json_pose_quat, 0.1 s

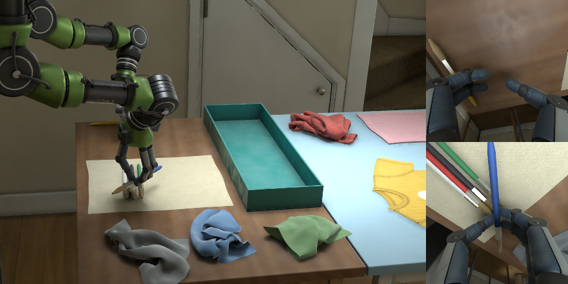R 299 -81 64, 0 0 -100, 75 -66 0, 7, tips 0 -12 144, 12 12 146, -12 12 145. L 303 322 60, 1 -1 -100, -36 -93 0, 25, tips 0 21 129, 12 -20 131, -12 -21 130. Base. Camera 193 -1543 788, 18 90 -39, 98 -18 4
{"right": {"position": [0.299, -0.081, 0.064], "rotation": [0.002, 0.911, 0.413, 0.000], "gripper": 0.007, "thumb": [0.000, -0.012, 0.144], "index": [0.012, 0.012, 0.146], "middle": [-0.012, 0.012, 0.145]}, "left": {"position": [0.303, 0.322, 0.060], "rotation": [0.003, 0.983, -0.182, 0.006], "gripper": 0.025, "thumb": [0.000, 0.021, 0.129], "index": [0.012, -0.020, 0.131], "middle": [-0.012, -0.021, 0.130]}, "base": [0.000, 0.000, 0.000]}

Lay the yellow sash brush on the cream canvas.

{"right": {"position": [0.301, -0.059, 0.064], "rotation": [-0.001, 0.872, 0.489, 0.000], "gripper": 0.000, "thumb": [0.000, -0.010, 0.143], "index": [0.012, 0.010, 0.145], "middle": [-0.012, 0.010, 0.145]}, "left": {"position": [0.304, 0.364, 0.055], "rotation": [0.003, 0.995, -0.100, 0.005], "thumb": [0.000, 0.022, 0.129], "index": [0.012, -0.021, 0.131]}}
